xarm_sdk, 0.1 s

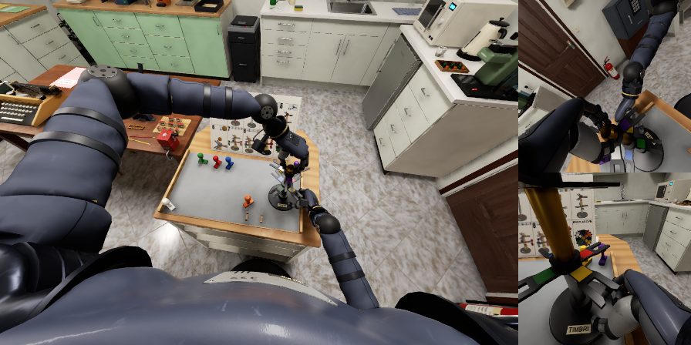R 444 -93 29, 22 58 -78, 94 -34 1, 22, tips 18 21 124, 16 72 125, 6 44 73, -10 41 65, -21 40 59. L 458 -50 239, 0 0 -100, 16 99 0, 21, tips 17 -28 124, 24 -66 126, 6 -62 125, -10 -40 59, -21 -40 53. Base. Head 8 57. Camera 119 10 716, 54 8 -84, 14 -99 0
right.set_servo_cartesian([444.0, -92.9, 28.9, 179.1, -38.5, 70.6])
right.set_gripper_position(196)
right.move_thumb(17.7, 20.7, 124.4)
right.move_index(15.9, 72.1, 125.3)
right.move_middle(6.1, 43.7, 72.5)
right.move_ring(-9.9, 40.6, 65.0)
right.move_little(-21.0, 39.6, 58.7)
left.set_servo_cartesian([458.2, -49.6, 239.4, -180.0, -0.2, 170.7])
left.set_gripper_position(186)
left.move_thumb(17.2, -28.2, 124.4)
left.move_index(23.7, -66.1, 125.7)
left.move_middle(5.9, -62.4, 125.2)
left.move_ring(-9.5, -39.9, 59.2)
left.move_little(-21.1, -40.1, 53.5)
base.move(0.0, 0.0, 0.0)
head.move(8.0, 57.2)

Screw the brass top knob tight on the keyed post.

right.set_servo_cartesian([442.0, -93.3, 21.8, 179.9, -38.0, 70.2])
right.set_gripper_position(213)
right.move_thumb(15.2, 19.9, 124.3)
right.move_index(14.9, 73.7, 125.2)
right.move_middle(6.1, 43.7, 72.7)
right.move_ring(-10.0, 40.6, 64.3)
right.move_little(-21.0, 39.7, 58.3)
left.set_servo_cartesian([457.4, -49.7, 239.2, -180.0, -0.2, 159.5])
left.set_gripper_position(54)
left.move_thumb(14.9, -40.4, 121.5)
left.move_index(22.8, -57.6, 123.5)
left.move_middle(6.0, -57.1, 123.3)
left.move_ring(-9.5, -41.0, 57.6)
left.move_little(-20.9, -40.6, 52.1)
